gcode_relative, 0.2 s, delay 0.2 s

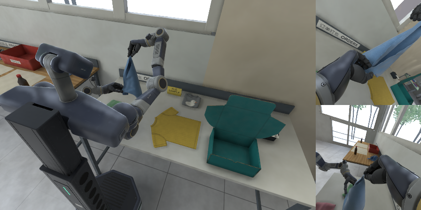R 540 -17 472, -35 39 -85, 20 92 34, 0, tips 13 42 125, 22 51 126, 4 48 125, -12 47 121, -28 49 110. L 478 32 231, 3 -99 -13, -100 -3 1, 15, tips 15 -32 124, 21 -62 125, 4 -62 126, -12 -63 122, -27 -66 109. Base. Camera -334 -491 923, 72 22 -66, 33 -94 4

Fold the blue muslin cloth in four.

T2 G91 G1 X0.2 Y-0.3 Z-0.8 A0.0 B0.0 C0.0 S17.5
